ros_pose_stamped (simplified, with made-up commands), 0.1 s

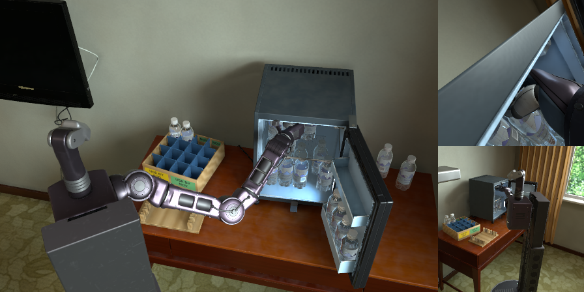R 184 -790 400, 94 -30 -16, -30 -95 0, 26, tips 13 19 105, 20 58 106, 5 57 105, -9 34 55, -18 33 50. Base. Camera -906 -26 1425, 69 -30 -66, -42 -91 -3
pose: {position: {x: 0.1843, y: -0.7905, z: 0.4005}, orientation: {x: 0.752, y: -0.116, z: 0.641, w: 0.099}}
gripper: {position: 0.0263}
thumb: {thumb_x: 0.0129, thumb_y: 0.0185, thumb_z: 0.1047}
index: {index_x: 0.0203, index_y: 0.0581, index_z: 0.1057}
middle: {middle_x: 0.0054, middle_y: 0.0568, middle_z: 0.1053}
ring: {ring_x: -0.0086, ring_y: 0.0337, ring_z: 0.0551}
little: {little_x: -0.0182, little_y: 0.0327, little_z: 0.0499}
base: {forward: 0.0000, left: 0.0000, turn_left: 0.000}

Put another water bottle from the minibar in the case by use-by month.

pose: {position: {x: 0.1828, y: -0.7897, z: 0.4008}, orientation: {x: 0.753, y: -0.116, z: 0.641, w: 0.099}}
gripper: {position: 0.0092}
thumb: {thumb_x: 0.0139, thumb_y: 0.0375, thumb_z: 0.0997}
index: {index_x: 0.0193, index_y: 0.0481, index_z: 0.1027}
middle: {middle_x: 0.0054, middle_y: 0.0498, middle_z: 0.1023}
ring: {ring_x: -0.0086, ring_y: 0.0336, ring_z: 0.0522}
little: {little_x: -0.0171, little_y: 0.0327, little_z: 0.0481}
base: {forward: 0.0001, left: 0.0002, turn_left: 0.000}
